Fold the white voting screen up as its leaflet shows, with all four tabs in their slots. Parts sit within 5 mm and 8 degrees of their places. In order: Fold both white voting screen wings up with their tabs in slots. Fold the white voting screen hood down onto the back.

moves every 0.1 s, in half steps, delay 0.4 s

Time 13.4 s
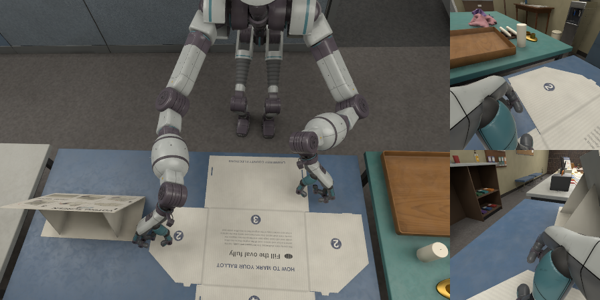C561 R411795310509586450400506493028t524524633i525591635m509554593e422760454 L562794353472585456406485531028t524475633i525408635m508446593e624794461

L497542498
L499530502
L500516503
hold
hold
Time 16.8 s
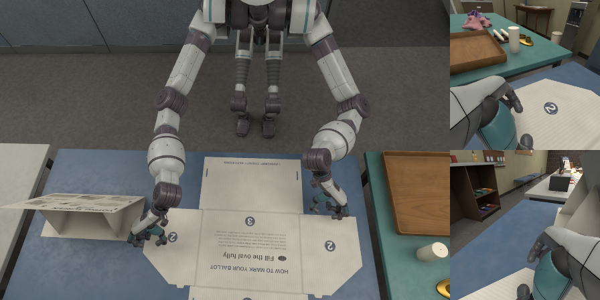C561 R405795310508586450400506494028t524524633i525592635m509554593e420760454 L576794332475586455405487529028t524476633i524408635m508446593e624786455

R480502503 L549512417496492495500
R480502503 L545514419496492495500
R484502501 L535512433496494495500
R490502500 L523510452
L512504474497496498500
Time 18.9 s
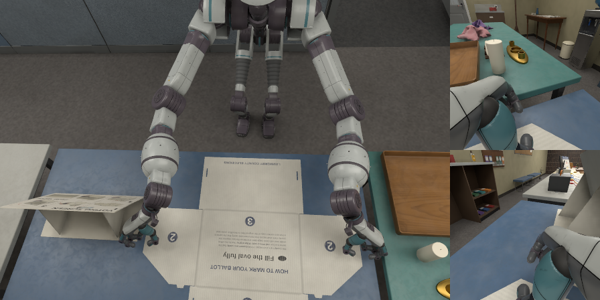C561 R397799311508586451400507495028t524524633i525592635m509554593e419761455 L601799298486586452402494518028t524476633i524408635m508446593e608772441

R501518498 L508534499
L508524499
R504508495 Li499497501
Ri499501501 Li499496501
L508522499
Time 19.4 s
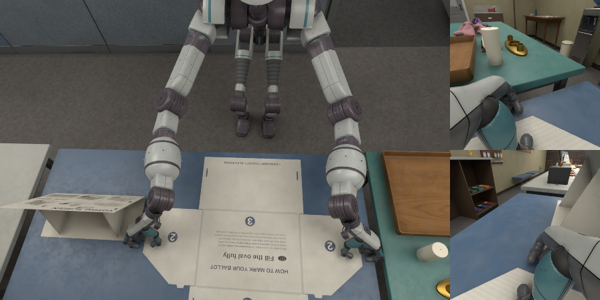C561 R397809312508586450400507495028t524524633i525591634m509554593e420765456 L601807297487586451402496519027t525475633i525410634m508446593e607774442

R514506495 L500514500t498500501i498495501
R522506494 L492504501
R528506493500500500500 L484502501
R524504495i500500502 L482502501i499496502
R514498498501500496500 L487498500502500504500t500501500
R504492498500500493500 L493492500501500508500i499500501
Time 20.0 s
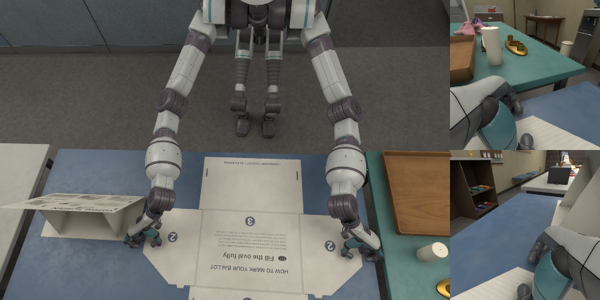C561 R398809312508586450400506495028t524525633i525592634m509554593e420765456 L601807297486586451402495519027t525475633i525409634m508446593e607774442

R501484498498500489500 L497484498500500513500
R500476500499500484500e486484502 L500476500501500516500i500503499
R500468500498500476500i500499499 L500466500502500521500t501500500
R500460500499500472500 L500462500503500527500i500502499
R499458502499500472500 L500458500503500530500
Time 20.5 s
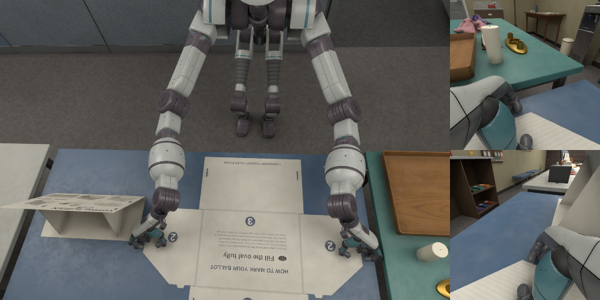C561 R402808311511586450401509495029t524524633i524593636m509554593e421765455 L598806297483586452402491519030t524476634i524405636m508446593e607773441

R502452501497500473500 L497452500501502528500i500501500
R506444499496498475500 L494442501501504526500e515476496
R510436500497494478500 L490436503499508524500
R517432500497490480500 L485430504499512522500
R522434501496490485500 L479434504498512519500
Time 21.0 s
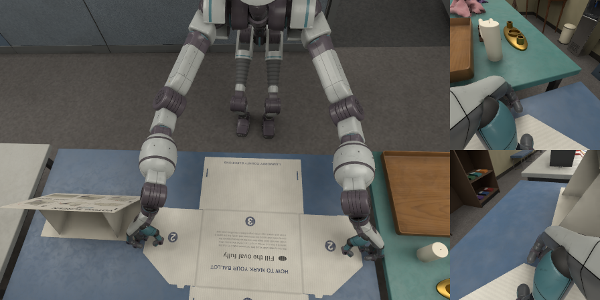C561 R403798311529581449405531495028t524524633i525592636m509554593e417760455 L597796297464581453407469518029t524476634i524408635m508446593e609770441

R514458501497494490500 L486458502
R504488501 L494488501
hold
hold
hold
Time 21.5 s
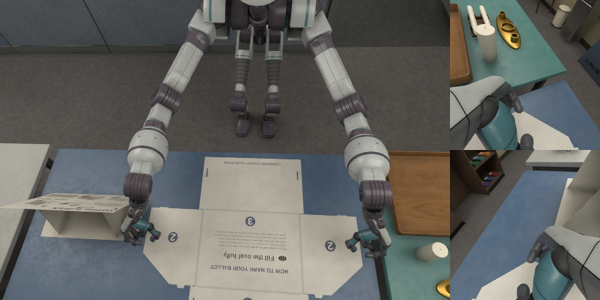C561 R408780311546572449413547488028t524524633i525592636m509554593e415755455 L593778298445571456416452526028t525476634i524408635m508446593e611764439

hold
L502498501
L500498500
hold
R500500500 L499500502
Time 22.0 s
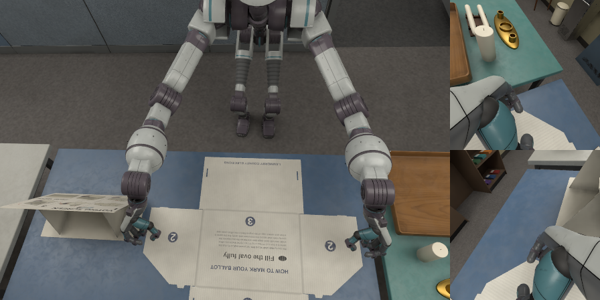C561 R408780311547572449413548488028t524524633i525592636m509554593e415755455 L592778298445571456416452526028t525476634i524408635m508446593e611764439

hold
hold
R490510500501500508500 L511510498499500492500
R480518500502502517500 L520520497499498484500
R477524500503502520500 L522524497500496480500
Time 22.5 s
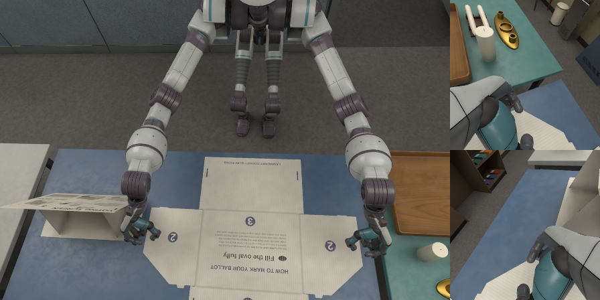C561 R408780311547572449413548488028t524524633i525592636m509554593e415755455 L592778299445571456416452526028t525476634i524408635m508446593e611765439

R479524502502504521500 L522524497498496479500
R482526501502504521500e496504505 L518524499498498479500
R486524499502504521500 L513526500500496480500
R487522500502504521500 L511526498498496479500
R489530502503504522500 L511530498500496477500
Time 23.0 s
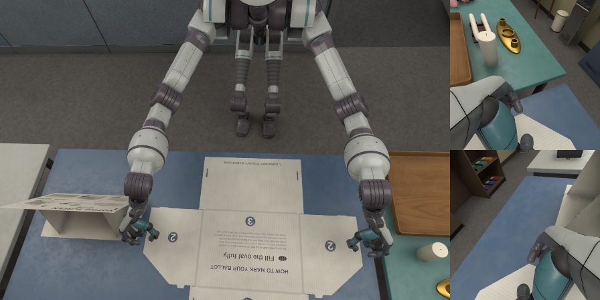C561 R404784311538578450408538489028t524524633i525592636m509554593e415756455 L597782298455577455411462525028t525476634i524408635m508446593e612765440

R486538499503504527500 L514538498499494472500
R484542498503504530500 L515542496498494469500
R490530500502502521500 L510532497498496479500
L501510498499498492500
hold
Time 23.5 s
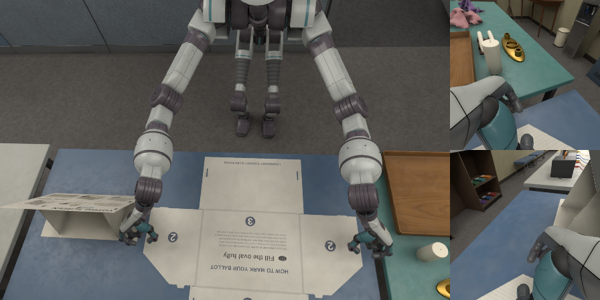C561 R399792311519584450402518493028t524524633i525592636m509554593e416758456 L601789298473584453404481522028t525476634i524408635m508446593e611768441

L499498502
hold
hold
R501504498 L498504499
L500504500
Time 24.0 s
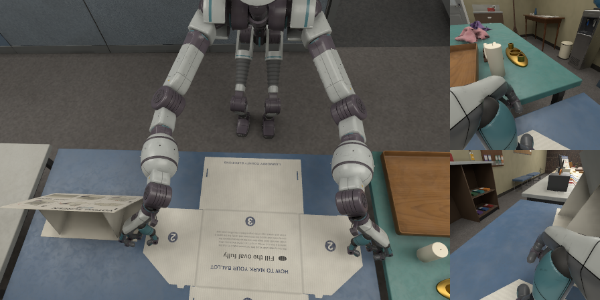C561 R396797311508586450400506494028t524524633i525592636m509554593e417759455 L603794297485586452402494520028t525476634i524408635m508446593e610769441

hold
L501502498
hold
hold
R499520502500502500500 L494520501e503506502
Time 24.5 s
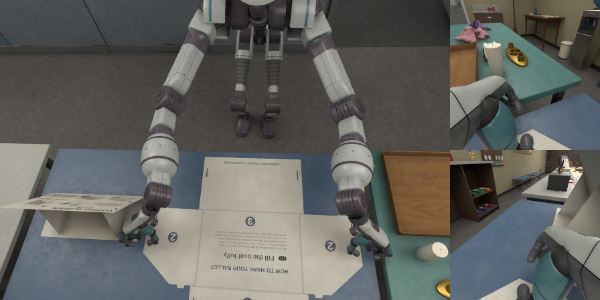C561 R397797311508586450400506494028t524524633i525592636m509554593e418760455 L603795297485586452402494520028t525476634i524408635m508446593e609769441

R500538503 L492542501e499514504
R502548501 L494556501e495520506
R500542500 L496552499498500499500e494518505
R499536502 L499540502
R499526502 L503532502
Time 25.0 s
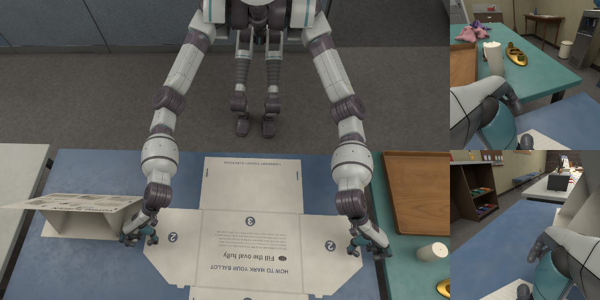C561 R397800312508586450400506495028t524524633i525592636m509554593e418762456 L603798297485586452402494520028t525476634i524408635m508446593e609771441

R501514498 L507524500
Lt499500500
Li499498501
Li499497501
hold
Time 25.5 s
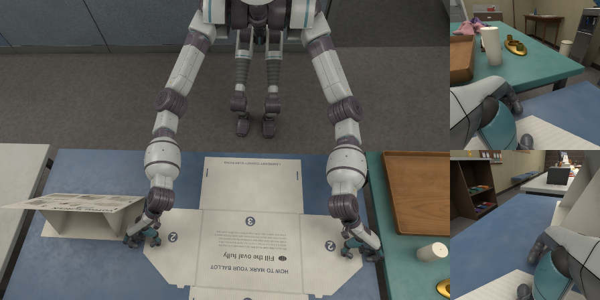C561 R396809312508586450400506495028t524524633i525592635m509554593e420764456 L601807297486586451402495520027t525476633i525410635m508446593e608774442

R501510498
R501516498 Lt498500500i499496501
R502516497
R502516497
Li498495501
Li498495502
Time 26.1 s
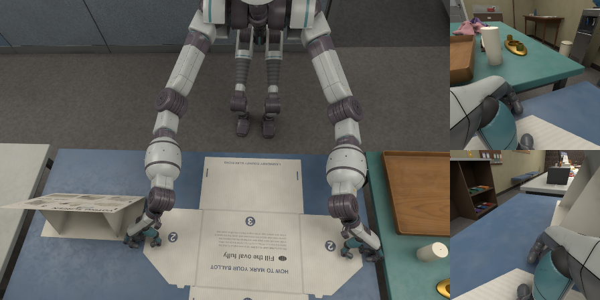C561 R396809312508586450400506495028t524524633i525592635m509554593e420764456 L601807297486586451402496520028t525476633i525410634m508446593e608774442

R504514498i499501501 L506514499t498500501
R512510497 L498508499
R521506496t499500501 L489502502i498494502
R529506494i499500501 L479502502
R528506496 L477504500
R517500498501500496500i499499501 L483498500501500506500t501500500i499500501
R505492496499500492500t500499500 L493492500501500508500i499502500
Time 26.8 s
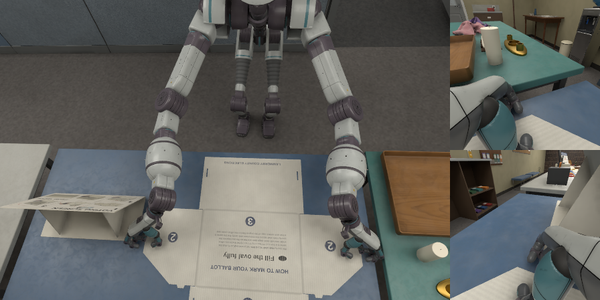C561 R399809312507586450400506495028t524525633i525593635m509554593e420765456 L600807297486586451402495520029t523475634i524407635m508446593e608774442

R501484498498500489500 L498484499502500511500
R500478500499500484500 L501476498501500516500i500503499
R500468500498500479500 L500466500502500524500i500503499
R500462500497500473500i500500499 L502462501504500528500
R502458501497500470500e482478501 L500458500503500530500
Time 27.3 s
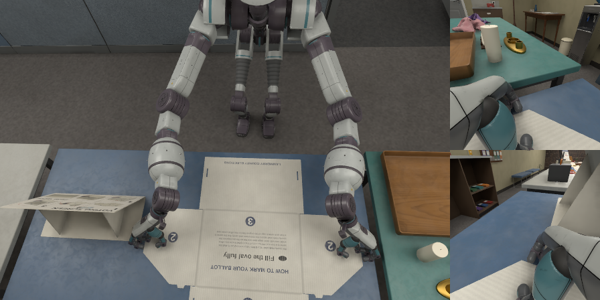C561 R402807311511586450401511495028t524524634i524592636m509554593e420765456 L597805297482586452402490520030t524475634i524405636m508446593e607774441

R502454501499498472500e483476500 L497452500503500527500i500501500
R504444501498498476500e487476498 L494444501501502526500
R511438498497496478500e491476498 L492436501500506523500
R517432500496492482500e488476499 L485432504500510520500
R522436501496490485500 L482434504498510516500
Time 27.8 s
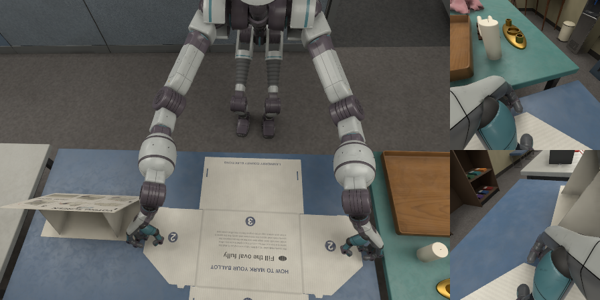C561 R403797311531580449406533495028t524524634i524592635m509554593e417760456 L595794298462580454408467519028t524475634i524408635m508446593e609770440

R514458501497494490500 L486458502497508510500
hold
hold
hold
R489508502501500508500 L511510498499498492500
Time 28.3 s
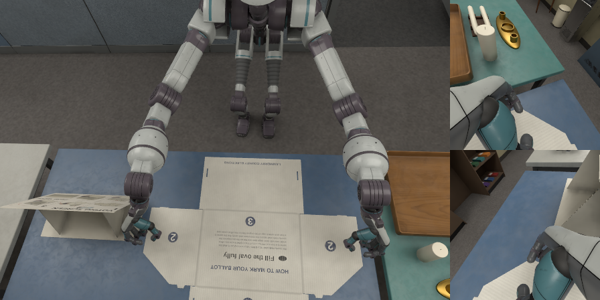C561 R408780311545572448412547489028t524524634i524592635m509554593e415755456 L591778299446572456416452526028t524475634i524408635m508446593e610765439

R478516503502502517500 L523516500500498483500
R473522503503502520500 L527522497500498480500e510498503
R474524501503502520500 L525522496498496479500
R480524500502504521500 L520524497498496479500
R486524499502504521500 L511524498498496479500
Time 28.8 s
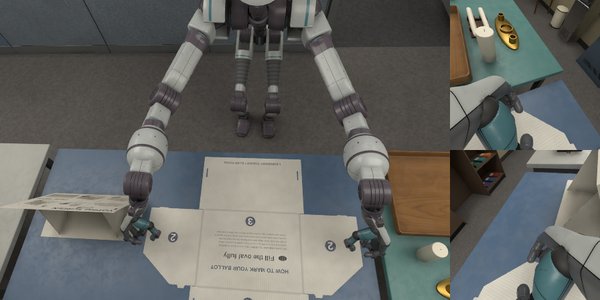C561 R405782312541575449410542490028t524524634i524592635m509554593e414755456 L594780298450575456413457525028t524475634i524408635m508446593e610765439

R488526499502504521500 L511526498498496479500
R488528499502504521500 L511530498500496477500
R487538500503504527500 L514538498499494472500
R484542501503504530500 L514544498498494469500
R490532500502502521500 L510530497498496479500
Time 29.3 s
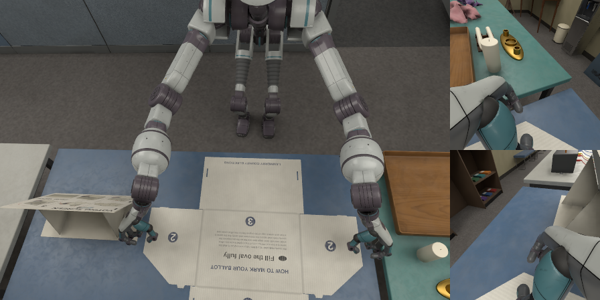C561 R400789312525583449403524493028t524524634i524592635m509554593e415757456 L599787297467582454406475523028t524475634i524408635m508446593e611766440

hold
hold
hold
R500500500 L500502500
hold
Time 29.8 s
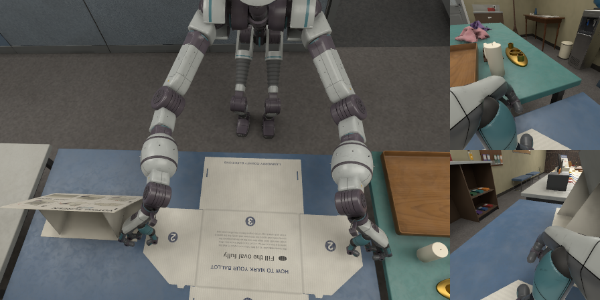C561 R396797311508586450400506495028t524524634i524592635m509554593e417760456 L603794297486587452402494519028t524475634i524408635m508446593e609769440

R501512498 L497514500
R506528499 L497534500
R507542500 L496554499
R504546501 L498560499e498518506
R500542500 L500550500
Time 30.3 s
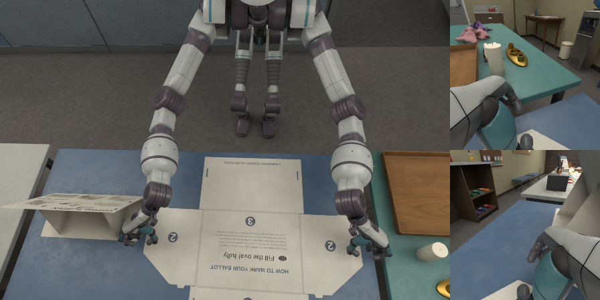C561 R396798311508586450400506495028t524524634i524592635m509554593e417760456 L603795297485586452402494519028t524475634i524408635m508446593e609769440

R497530500 L502536501
R497518500 L504532501
L507520500
L507520500i500498500
R502504497 Li499497501
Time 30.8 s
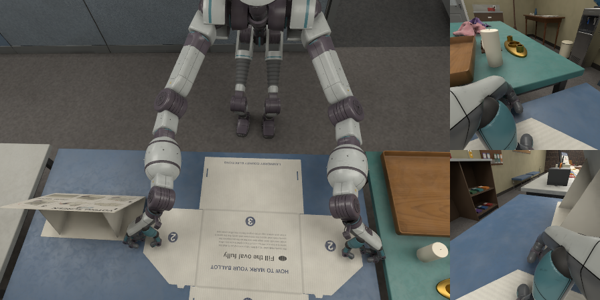C561 R396808312508586450400506495028t524524634i524592635m509554593e419765456 L601807297486586452402495519027t524475633i525409635m508446593e607773441

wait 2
R502510497 Lt498501500i498496501
R502516497e501496498
Re501496498
Li498495501
Li498495502
Ri500499501 Li498494502
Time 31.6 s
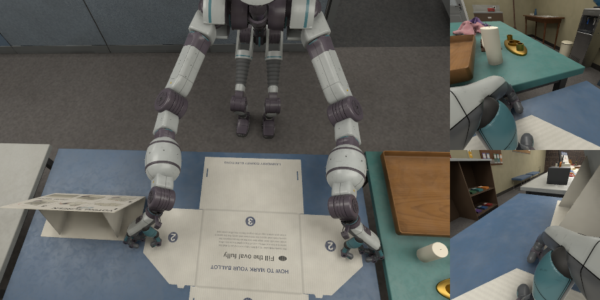C561 R397809312508586450400506495028t524524633i525592634m509554593e419765456 L601807297486586451402496520027t525475633i525410634m508446593e607773442

R504514498 L507518500t498500501
R512512497i500499502 L499514502
R521508496i499500502 L489510502i498493502
R525508494 L484510501t498501501i498494502
R518508496501500498500 L486510499
R510502497501500496500 L490504500501500506500t501501500
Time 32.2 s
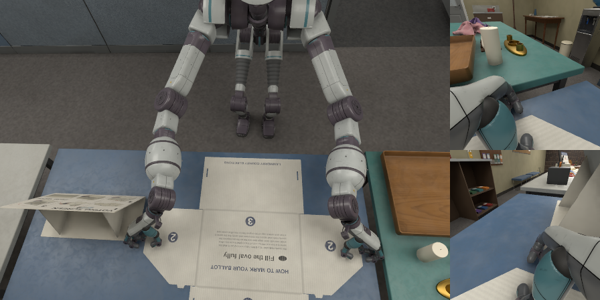C561 R397809312507586450400506495027t525525633i525591635m509554593e419765456 L601807297486586451402495520027t524475633i525409634m508446593e607773442

R504494498500500493500 L493498500503500510500i499500502
R502486497500500487500 L497490498502500514500t501500499i499502501
R500478497499500484500i500500499 L498482499502500517500i500503501
R497470500498500479500 L502470501502500521500i500504499
R499462502497500473500 L500460500501500528500
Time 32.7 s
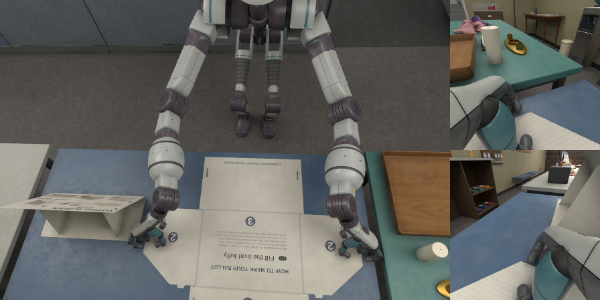C561 R401808312509586450400508495028t524524633i524592636m509554593e420765456 L599806297484586452402492519031t524476634i524403636m508446593e607773442

R500456500497500470500 L500454500503500530500i500502498
R503452500499500472500 L497450500503500527500i500501499
R507446500499498474500 L494442501501504526500
R512436501498496479500 L490436503499506524500e516478495
R517430500496492482500e484474501 L485430504499510522500
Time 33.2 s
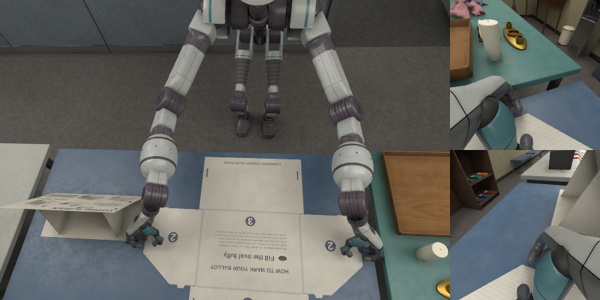C561 R402799311527581448404529495028t524524633i524592635m509554593e418761456 L597798297466582453406471519029t524476633i524407636m508446593e608770441

R520434500495490484500e484478501 L479434504498510516500
R514456501497492490500 L484456501498508509500
R504488501 L494488501
hold
hold
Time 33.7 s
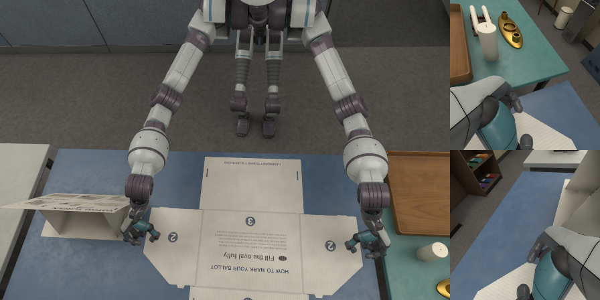C561 R406782311545573448412546489028t524524633i524592635m509554593e415755456 L593780298447572455415453525028t524476633i524408635m508446593e611765440

hold
hold
R499500502 L500498500
R499500502 L499498502
L499498502
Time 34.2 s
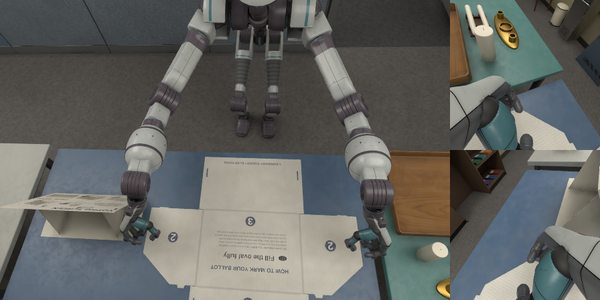C561 R407780311546572449413547488028t524524633i524592635m509554593e414754455 L592779298446572456416452526028t524476633i524408635m508446593e611764439

hold
hold
hold
R490510500501502508500 L508510499500498493500
R482518501502504517500 L517520498499498484500
R479524502503504520500 L521526496500496480500
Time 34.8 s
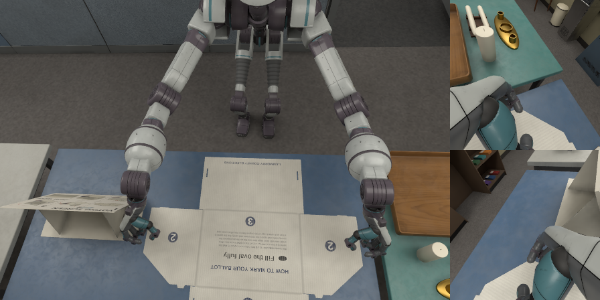C561 R407780312546572449413547488028t524524633i524592635m509554593e414754456 L592778298446572456416452526028t524476633i524408635m508446593e611764439

R480524500502502521500 L520526497498496479500
R483526500502502521500 L516524499498496479500
R487526500502504521500 L514526498498496479500
R490524500502504521500 L511526498498496479500
R490526500502504521500 L511530498500496477500
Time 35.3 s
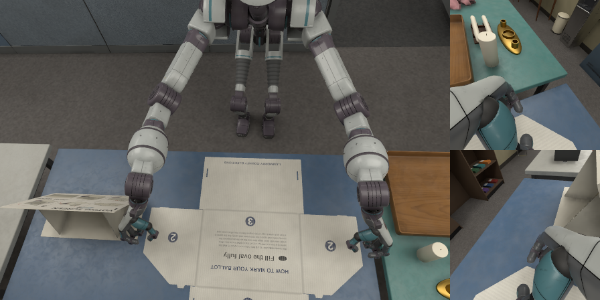C561 R402785312535579449407535491028t524524633i524592635m509554593e414756456 L597783298457578455410464524028t524476633i524408635m508446593e611765440

R486536499503504527500 L514536498499496472500
R483544500503504530500 L514542498498494469500
R490532500503502520500 L510532497498496479500
R497512500
hold
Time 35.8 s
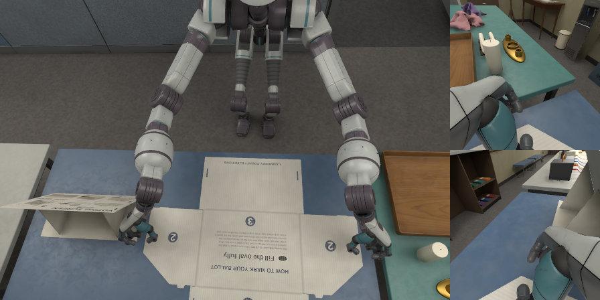C561 R398793312516585450401515494028t524524633i524592635m509554593e416759456 L601791297476585453403485521028t524476633i524408635m508446593e610768440

hold
hold
hold
R501504498 L500504500
L500504500
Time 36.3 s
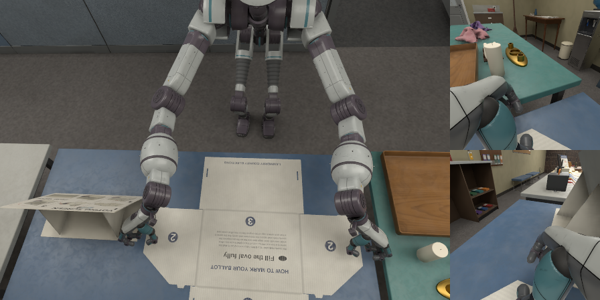C561 R396796312508587451400507495028t524524633i524592635m509554593e417760456 L603795297485586452402494519028t524476633i524408635m508446593e609769440

hold
hold
hold
R510520497499500502500 L490520503
R519540494 L484538505
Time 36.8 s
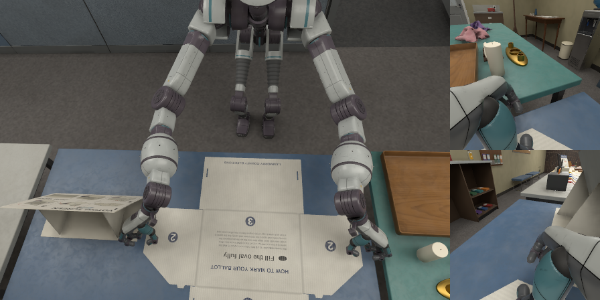C561 R396797312508587451400507495028t524524633i524592635m509554593e417760456 L603795297485586452402494519028t524476633i524408635m508446593e609769440

R519554494e513516500 L484552505500498500500e495518506
R511548496 L493548502
R503540500 L498538503
R502530501500498500500 L500526503
L502514501
R500512500
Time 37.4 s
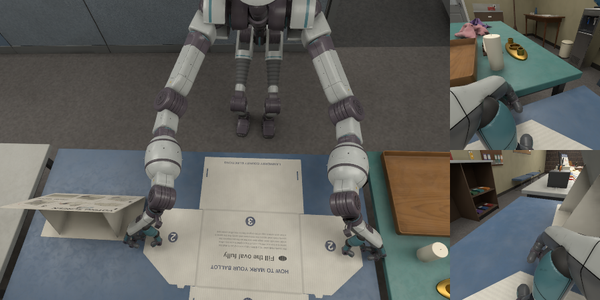C561 R399805311507586450400506495028t524524633i524592635m509554593e420763455 L600803297486586452402494519028t524476633i524408635m508446593e608773442

Rt499500500 L500510497
hold
R501512498 Li499499502
R507508498t498500500i499501501 L494506498
R512506497 L487502498502500501500t500500501i499498502
R517506498i499501501 L481504498
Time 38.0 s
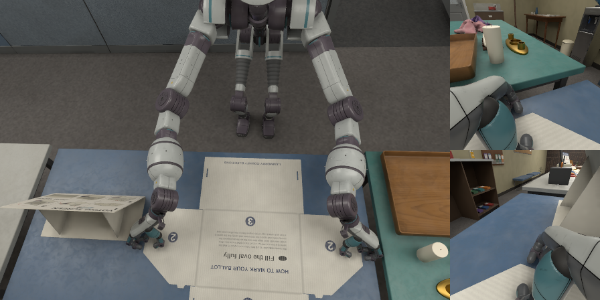C561 R399809311508586450400506494028t525524633i525591634m509554593e421764455 L600807298486586451402494519028t524476633i525409634m508446593e608774442

R517506498 L483504500
R512506497 L488506499
Rt500500501 L494506498
Lt500500499
Li500501500
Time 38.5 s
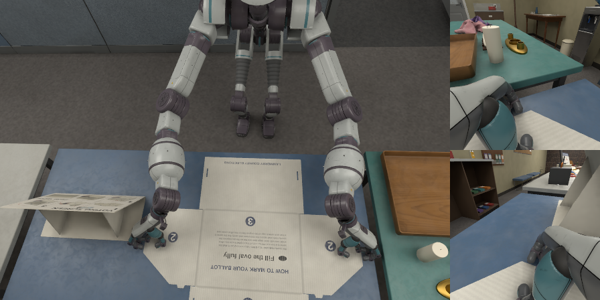C561 R402809311508586450400505494028t523525633i524592635m509554593e421765455 L597807298486586452402494519029t524476634i524407635m508446593e607774442

Rt501499500i500498501 L497506498i500502500
R504500498501500496500 L497500498502500504500
R504492498500500493500 L494490498501500508500
R504486498498500489500i500497500 L494482498500500513500i500503500
R504478498498500483500i501496499 L497476500501500516500
R504466498498500476500i501495499 L497468500502500521500
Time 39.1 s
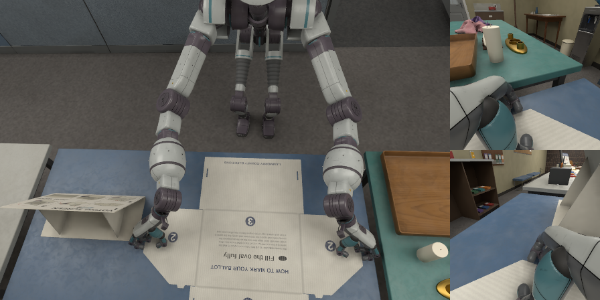C561 R403808311508586450400506495029t524524633i524594636m509554593e421765455 L597806298485587452402493519029t524476633i524407636m508446593e606774442

R504458498499498472500i501494498 L497460500501500528500i501505498
R506454499497498470500i501493498 L496454499501500528500i501506498
R508450499496500472500i501492497 L491450498501502528500i501508497
R513442500496498475500 L486442499501504526500e509474494
R518436499498492476500i501492498 L482436501499506524500i501509498
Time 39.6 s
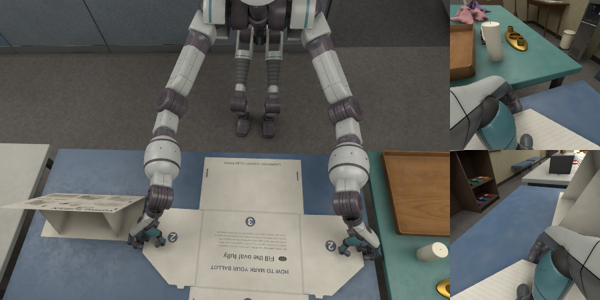C561 R403802311523583449403523495030t525524633i524596637m509554593e419762455 L597800298471583453404477518030t524476633i524404636m508446593e608772441

R526430499497490478500i501492498e487472498 L476430502499510522500i501508498
R528432499496490482500 L473434503498512519500i501507499
R521456498497492490500 L479456502499508512500
L487484500
R506502499i500498500
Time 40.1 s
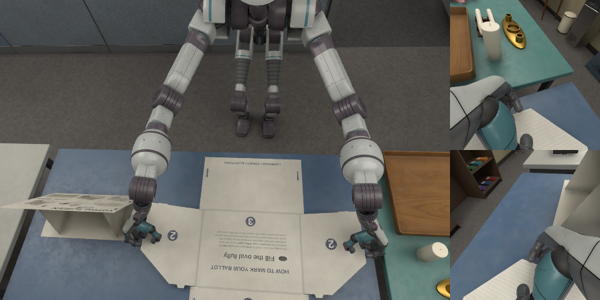C561 R406786311542575448411544491028t524524633i525592634m509554593e415756455 L594784299451575454413456521028t524476633i525408634m508446593e611766440

Li500501501
R508498499500498497500i500500501 L493498500
R518480499498496493500i499500502 L482480501500506507500i499500501
R531458498497492488500i499500502 L469458502499508512500i499500501
R548440496496490485500 L452440504499510514500i499500501
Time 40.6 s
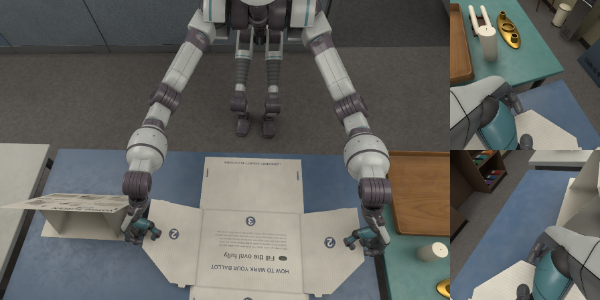C561 R408780311547572449413547487027t524524633i525588633m509554593e415755455 L591778299447572456416452524027t524476633i525412634m508446593e611765439

R564432495496490485500i500499501 L438432503498510516500
R580432492498494483500 L422434504498506516500i499499501
R592436491499498484500 L409438505501502516500e465478484
R597444490498498486500i499500500 L399444505502502514500e458476483
R602456491498498486500 L399452505502502514500e454482485
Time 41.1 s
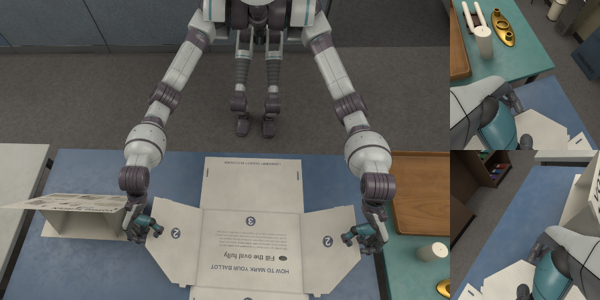C561 R417768311556566450419555481028t524524633i525591635m509554593e416752454 L582765300437566458422445530028t524476633i525410635m508446593e608761438

R604466490498500486500 L398466506502500514500e451492486
R607476490501500486500i500500499 L396476505502500514500e448498489
R606488489501500486500m500501502 L396486505500500513500e449502492
R606496489498500486500i500501499 L396496505500500513500
R596506492497500488500m500500501e536514489 L405506507500500513500i500500499
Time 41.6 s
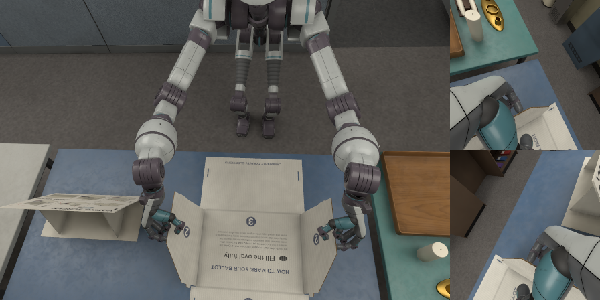C561 R443753309565557450427565479028t524524633i524591636m509554592e425749450 L556751302429557459430435530028t524476633i524408636m508446593e597757433

R582510494498498489500m500500499 L418512506502500511500
R555512496499498492500 L445512504501500508500
R528508499 L472506501
R489498502500500507500 L513498500498500493500
R458488503501500518500i500500501 L544490498499502482500
